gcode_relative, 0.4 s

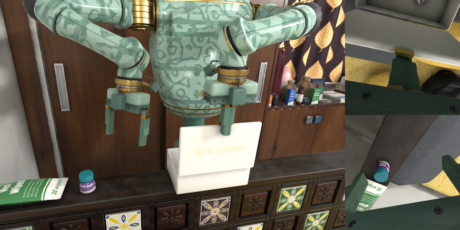R 353 -315 158, 13 -12 -98, 71 70 0, 110. L 455 -75 201, 1 0 -100, 0 100 0, 0. Camera 913 -318 427, -91 21 -36, 22 97 2

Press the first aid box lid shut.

T2 G91 G1 X-56.2 Y-1.2 Z-12.6 A-0.1 B-0.3 C0.5 S0.0
